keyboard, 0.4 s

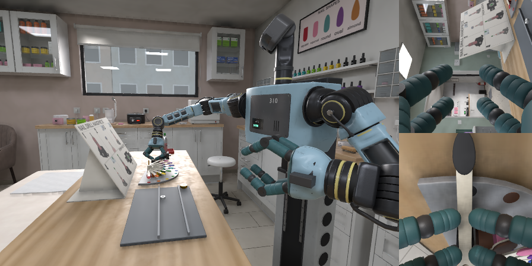R -231 306 1078, -1 90 -44, 100 0 -2, 5, tips 19 -11 108, 19 10 108, -19 10 108, -19 -11 108. L 105 108 403, -70 0 71, 0 100 0, 24, tips 19 20 131, 19 -20 131, -19 -20 131, -19 20 131. Base. Camera 336, 0 13 99, 100 -1 0

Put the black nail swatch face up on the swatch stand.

R> x5 thumb 0 5 1 index 0 -3 1 middle 0 -3 1 ring 0 4 2
